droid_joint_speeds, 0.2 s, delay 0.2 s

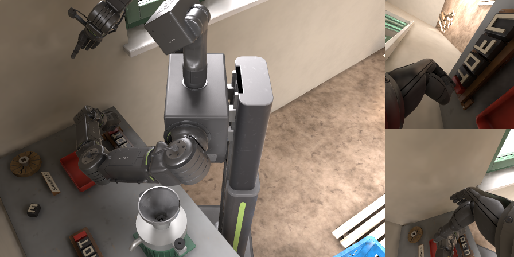R joints -6 147 37 131 -75 74 -8, 429 -209 458, 62 23 -75, 3 -96 -26, 81, tips 13 -10 103, 18 89 104, 3 90 105, -11 90 102, -24 88 86. L joints 62 -11 -94 58 -78 52 85, 389 -240 46, 21 -29 -94, 81 59 0, 0, tips 19 -37 68, 15 -38 104, 5 -37 63, -8 -33 56, -19 -32 50. Torso joints 730. Base. Camera 48 771 1170, 1 -67 -74, -100 -1 0

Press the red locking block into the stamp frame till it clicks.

[-0.01, 0.00, -0.01, -0.01, -0.01, 0.00, -0.01, 0.00, 0.000, 0.000, 0.000, 0.000, 0.000, 0.000, 0.000, 0.000, 0.000, 0.000, 0.000, 0.000, 0.000, 0.000, 0.000, -0.06, -0.04, 0.00, -0.12, 0.01, 0.00, -0.09, 1.00, 0.000, 0.000, 0.000, -0.004, -0.012, 0.007, 0.000, 0.000, 0.000, 0.000, 0.000, 0.000, 0.000, 0.000, 0.000, -0.001, 0.000, 0.000, 0.00]
